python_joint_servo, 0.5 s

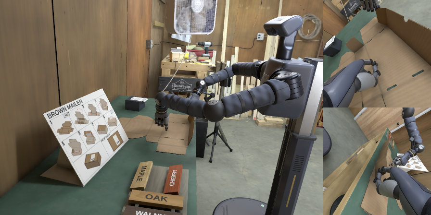R joints 68 69 -92 103 118 -36 -88, 491 -252 36, 36 9 -93, -3 100 8, 0, tips 33 78 94, 30 110 121, 5 40 64, -10 38 59, -22 37 55. L joints 67 20 -73 60 88 -69 -52, 610 79 23, -1 18 -98, -8 98 18, 0, tips 32 -78 95, 29 -110 122, 5 -40 64, -10 -37 59, -22 -37 55. Torso joints 693. Base. Camera 417 1315 579, 16 -94 -31, -98 -19 6
right.servo_j([1.194, 1.212, -1.611, 1.799, 2.053, -0.622, -1.542])
right.gripper.move(0.000)
right.move_thumb(0.033, 0.078, 0.094)
right.move_index(0.030, 0.110, 0.121)
right.move_middle(0.005, 0.040, 0.064)
right.move_ring(-0.010, 0.038, 0.059)
right.move_little(-0.022, 0.037, 0.055)
left.servo_j([1.175, 0.354, -1.273, 1.054, 1.532, -1.209, -0.909])
left.gripper.move(0.000)
left.move_thumb(0.032, -0.078, 0.095)
left.move_index(0.029, -0.110, 0.122)
left.move_middle(0.005, -0.040, 0.064)
left.move_ring(-0.010, -0.037, 0.059)
left.move_little(-0.022, -0.037, 0.055)
torso.move(0.693)
base.move(0.000, 0.000, 0.000)

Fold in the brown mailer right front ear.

right.servo_j([1.325, 1.014, -1.657, 1.624, 2.021, -0.793, -1.328])
right.move_index(0.028, 0.109, 0.122)
left.servo_j([1.173, 0.326, -1.316, 1.013, 1.491, -1.226, -0.910])
left.move_index(0.029, -0.092, 0.126)
left.move_ring(-0.010, -0.037, 0.058)
